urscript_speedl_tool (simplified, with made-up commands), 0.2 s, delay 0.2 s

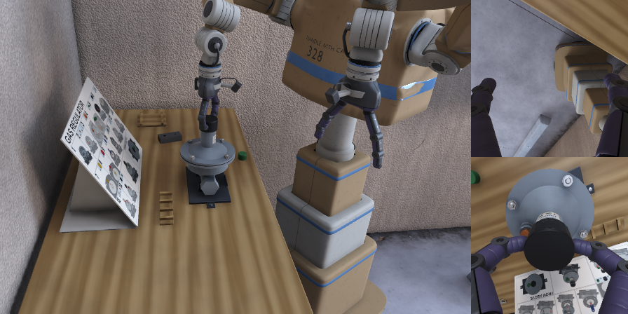R -48 513 1075, 0 100 0, -26 1 -96, 43, tips 0 -30 134, 0 29 133. L 249 393 756, 0 100 0, -63 0 78, 126, tips 0 75 146, 0 -74 147. Base. Camera 714, 3 49 87, 100 -5 0

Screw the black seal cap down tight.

right: speedl(in_tool([-0.001, 0.000, 0.001, -0.01, -0.01, 0.93]), a=5)
right: rq_move(197)
right: set_thumb([0.000, 0.000, 0.000])
right: set_index([0.000, 0.000, 0.000])
left: speedl(in_tool([0.001, 0.002, 0.000, 0.00, 0.00, 0.00]), a=5)
left: rq_move(0)
left: set_thumb([0.000, 0.000, 0.000])
left: set_index([0.000, 0.000, 0.000])
set_base([0.000, 0.000, 0.00])
